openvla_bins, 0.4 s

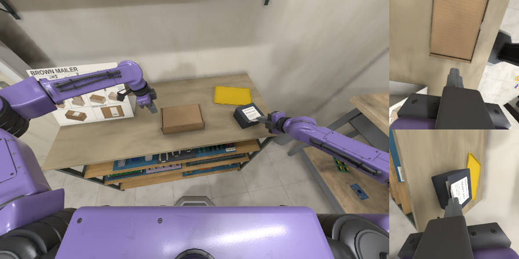R 342 -54 687, -30 -25 92, -24 -91 -33, 0. L -199 -94 646, 13 51 85, 17 83 -53, 0. Base. Head 0 57. Camera 1496, 0 -54 -84

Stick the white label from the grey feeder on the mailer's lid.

132 123 103 128 128 128 0 128 128 128 128 128 128 0 128 128 128 128 128
